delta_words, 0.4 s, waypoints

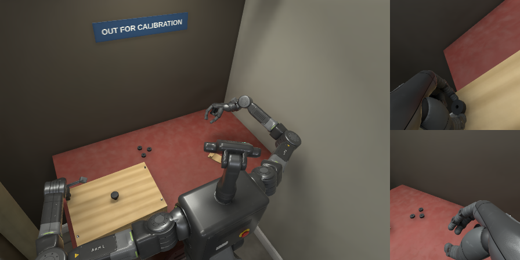R 162 934 1058, -51 76 -40, -70 -9 71, 22, tips 15 28 125, 24 66 125, 6 66 126, -10 41 66, -21 39 60. L -498 1063 620, 0 100 0, 52 0 -85, 14, tips 16 -27 123, 15 -67 125, 6 -44 69, -10 -42 61, -22 -41 56. Base. Camera 2026, 6 69 72, 100 -9 0

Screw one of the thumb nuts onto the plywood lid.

R right 0 tipaway 0 close 1t500500499i500500500m500500499r500500499l501500499 L right 0 close 14t496485497i502515497m500500500l500500500 B500500500
